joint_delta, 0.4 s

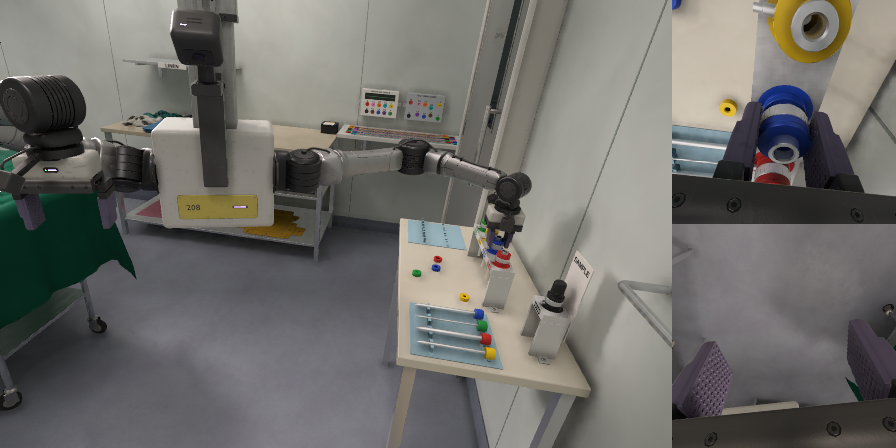R joints 128 38 -104 98 -59 96 -122, 485 -182 1184, 0 0 -100, 0 -100 0, 94. L joints 78 108 -82 76 92 -89 127, 206 802 960, -4 2 -100, 35 94 0, 36. Torso joints 261. Base. Camera 1099 101 1464, -88 20 -43, 19 98 7

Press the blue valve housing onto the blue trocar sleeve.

L509506488497522520490464 B500500500
